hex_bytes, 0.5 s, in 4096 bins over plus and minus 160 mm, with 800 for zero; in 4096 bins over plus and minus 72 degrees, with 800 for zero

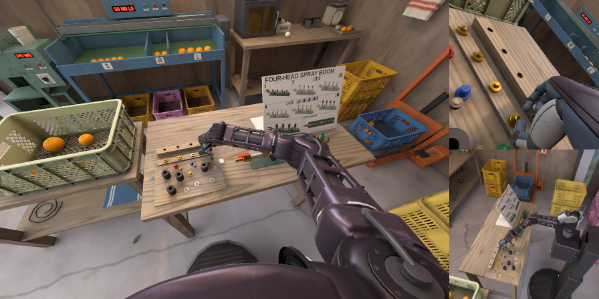R -86 539 416, 0 100 0, -61 0 79, 6, tips 14 26 90, 15 53 91, 5 36 62, -8 34 56, -18 33 50. Base. Head -9 52. Camera 567, 0 79 61, 100 0 0

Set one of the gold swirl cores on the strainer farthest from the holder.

7FB7FA884800800800FFF80183F7FF8007B9803800800800800800800800800800800800800800800
